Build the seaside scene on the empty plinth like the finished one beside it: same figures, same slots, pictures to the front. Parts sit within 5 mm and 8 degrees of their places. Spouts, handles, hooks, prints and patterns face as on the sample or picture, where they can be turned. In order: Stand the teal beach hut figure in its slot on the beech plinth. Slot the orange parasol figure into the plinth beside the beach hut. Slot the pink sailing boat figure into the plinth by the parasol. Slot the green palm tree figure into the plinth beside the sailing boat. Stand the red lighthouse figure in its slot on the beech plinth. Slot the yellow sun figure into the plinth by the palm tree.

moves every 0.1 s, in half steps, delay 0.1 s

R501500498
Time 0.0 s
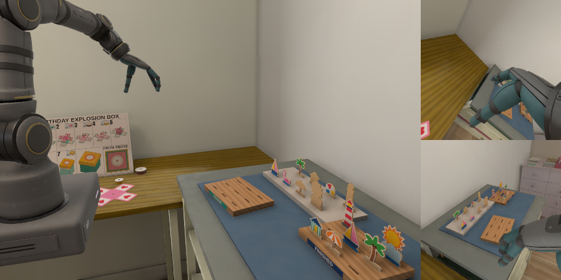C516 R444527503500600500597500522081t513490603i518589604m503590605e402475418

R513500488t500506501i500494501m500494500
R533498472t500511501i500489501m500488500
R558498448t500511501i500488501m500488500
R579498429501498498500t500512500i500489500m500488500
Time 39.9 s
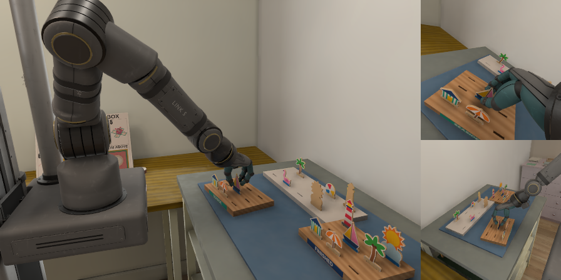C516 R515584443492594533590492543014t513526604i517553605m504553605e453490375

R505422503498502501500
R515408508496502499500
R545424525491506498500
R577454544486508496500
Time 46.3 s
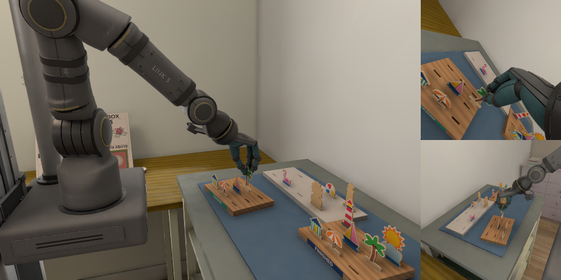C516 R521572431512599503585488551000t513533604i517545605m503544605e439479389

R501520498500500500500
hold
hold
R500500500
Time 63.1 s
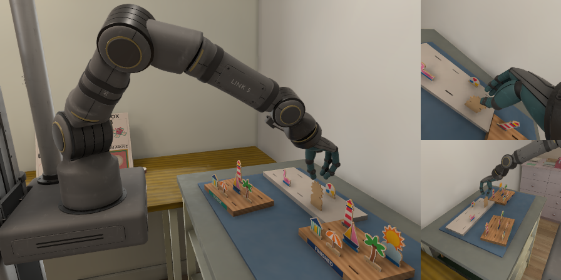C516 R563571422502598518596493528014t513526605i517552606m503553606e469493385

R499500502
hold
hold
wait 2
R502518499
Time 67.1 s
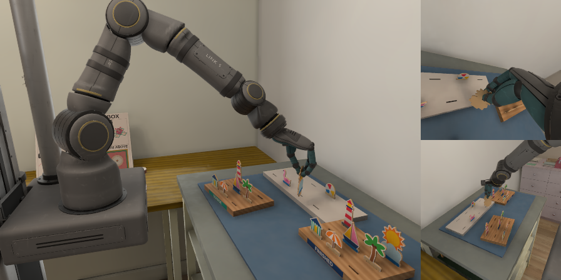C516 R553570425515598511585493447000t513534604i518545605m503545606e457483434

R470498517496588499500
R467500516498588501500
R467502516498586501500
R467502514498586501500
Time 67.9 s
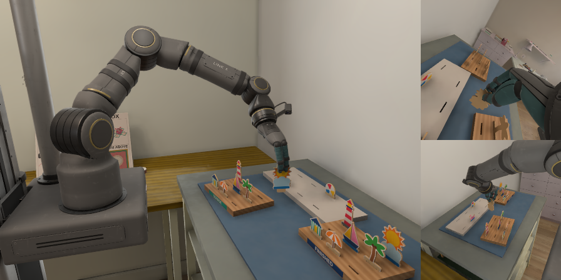C516 R542570430517598490498491400000t513534604i518545605m504545605e459498456

R470502513499586502500
R470502513501586502500
R470502513501584502500
R474502510501578502500
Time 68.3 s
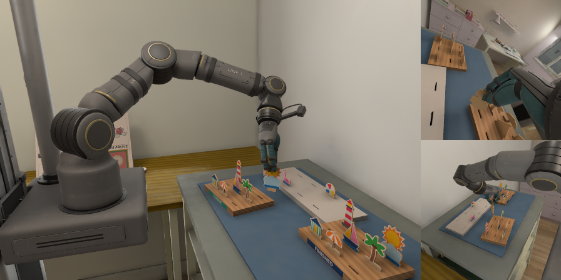C516 R537570433510598483449490414000t513534604i518545605m504545605e468507457

R475504507501570502500
R481504506501562502500
R483506505501552502500
R490514503501536502500
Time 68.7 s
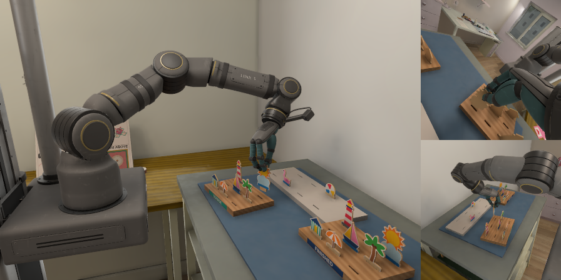C516 R532571434501598480418490444000t513534604i518545605m504545605e476512453

R494524500
R498522499
R499512498500502500500
hold
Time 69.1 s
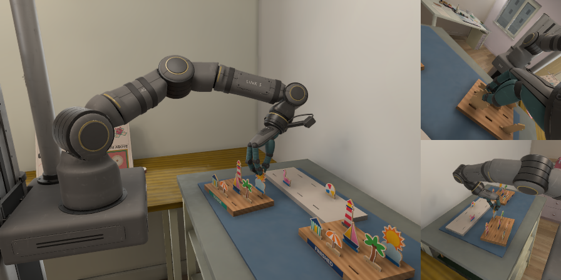C516 R531574435497598481410489458000t513534604i518545605m504545605e479515452

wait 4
R501498498
hold
hold
hold
R499500498
R499500498501500498500
R499500498501500496500
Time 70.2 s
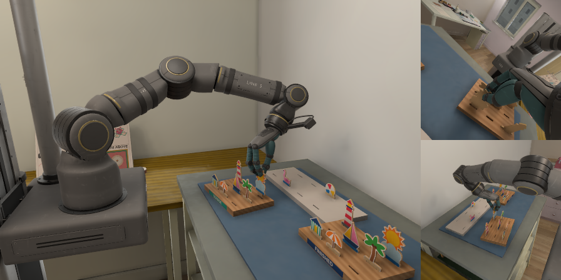C516 R531574435497598480410489458000t513534604i518545605m504545605e479515452

R498502499501500496500
R497506497
R497508497
R497508497
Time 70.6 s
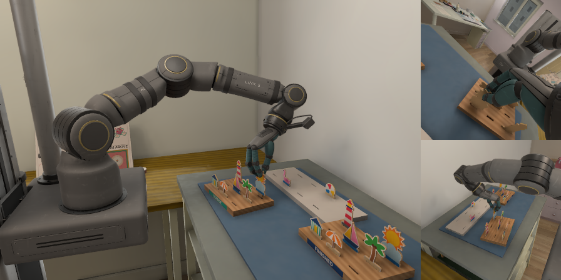C516 R531575435499598481410491458000t513534604i518545605m504545605e478514452

R499508498
R499508498
R502508499
R502508499
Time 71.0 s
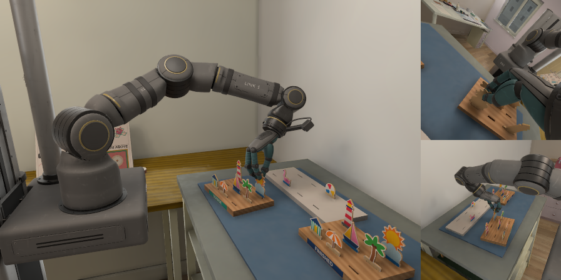C516 R530576434499598481410491458000t513534604i518545605m504545605e478514453

hold
hold
R499500498
hold
hold
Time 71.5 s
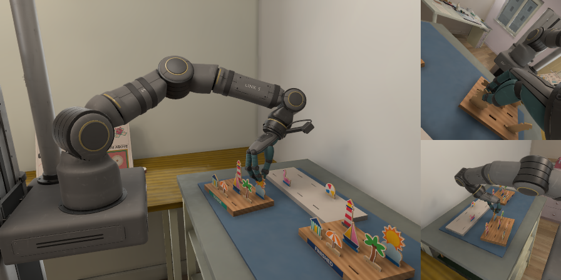C516 R530577435499598481410491458000t513534604i518545605m504545605e478515453

Rt501506499m500498499
Rt500502500i500498500m500499500
Rt500499500i500501500m500501500
Ri500502500
Rt500498499m500502499
Rt500498500i500503500m500503500
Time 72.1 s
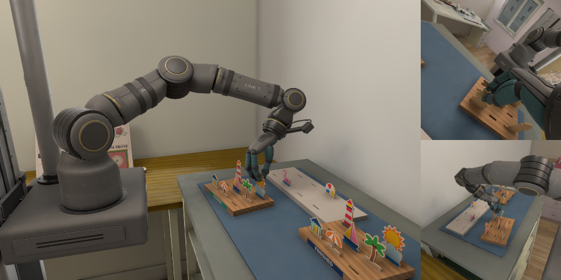C516 R530577435499598481410491458001t513532605i518546605m504546605e478515453

Rt500495500i500505500m500506500
Rt500495500i500505500
hold
hold
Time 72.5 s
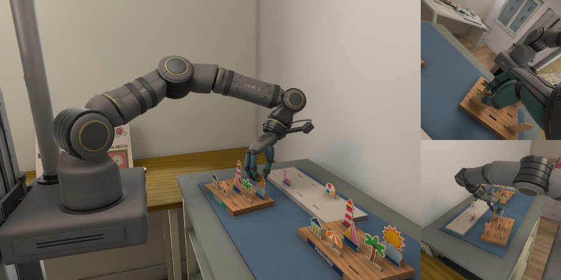C516 R530577435499598481410491458011t513528604i518551605m504551605e478515453

R500498500
R499482498i499501500
R499460498t500498500i499502500m500502500
R499432498t500493500i500507500m500506500
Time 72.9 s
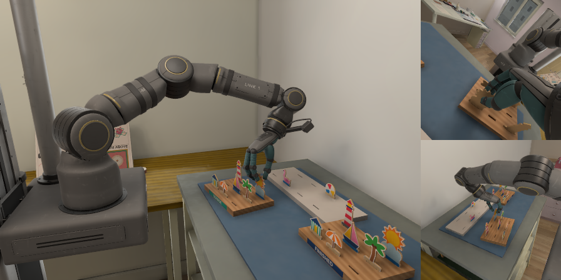C516 R530575435499598481409491458013t513526604i518552605m504552605e477514452

R498412499i500506500m500506500
R489400497t500495500
R477398494
R462414490500500500500
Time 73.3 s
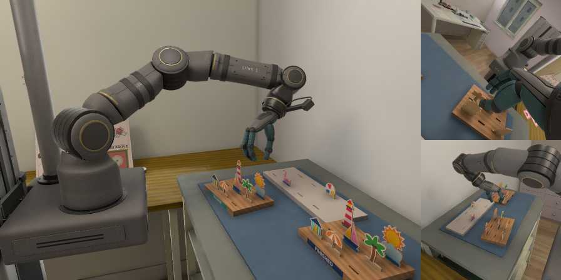C516 R529561434499598481410491458025t513520604i518558605m504558605e476509451

R451434487
R446460486
R452478487
R468492490
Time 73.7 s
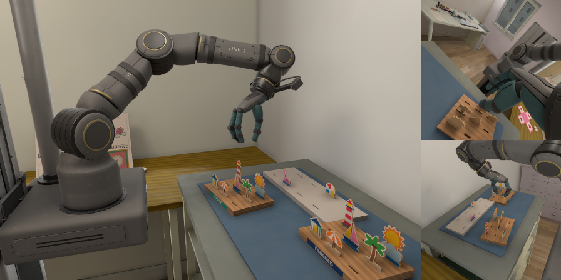C516 R521550433500598481410492458026t513520604i518558605m504558605e467499451

hold
hold
hold
hold
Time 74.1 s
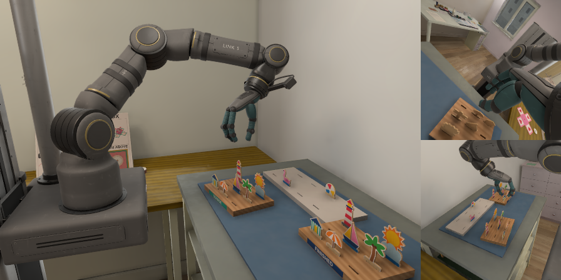C516 R518550432499598481410491458026t513520604i518558605m504558605e464496451

hold
hold
hold
hold
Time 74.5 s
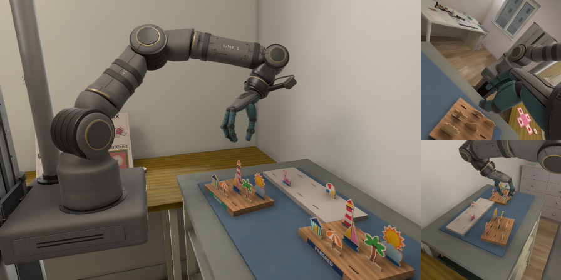C516 R518550432499598481410491458026t513520604i518558605m504558605e464496451

hold
hold
hold
hold
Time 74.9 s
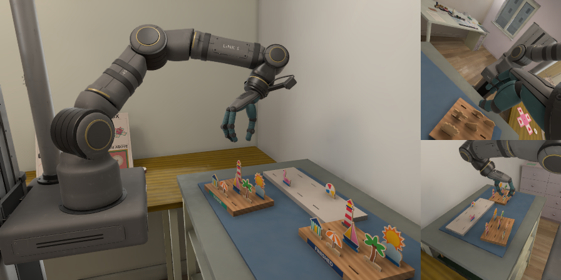C516 R518550432499598481410491458026t513520604i518558605m504558605e464496451

done
